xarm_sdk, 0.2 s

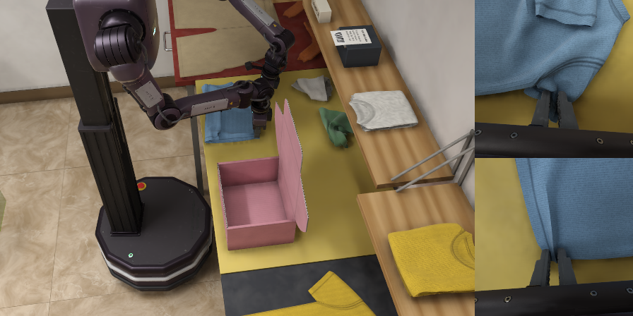R 453 -4 15, -7 0 -100, -1 100 0, 10. L 471 185 16, -26 3 -97, 13 99 0, 11. Base. Camera 387 -1343 1397, 0 66 -75, 100 0 -1
right.set_servo_cartesian([453.1, -4.2, 14.6, 180.0, -3.8, -179.4])
right.set_gripper_position(81)
left.set_servo_cartesian([471.2, 185.4, 16.3, -179.9, -15.0, 172.6])
left.set_gripper_position(82)
base.move(0.0, 0.0, 0.0)

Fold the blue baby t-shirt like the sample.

right.set_servo_cartesian([452.1, -0.8, 12.9, 180.0, -3.8, -179.4])
right.set_gripper_position(50)
left.set_servo_cartesian([470.6, 189.7, 13.3, -179.9, -15.1, 172.6])
left.set_gripper_position(59)
base.move(0.1, 0.1, 0.0)
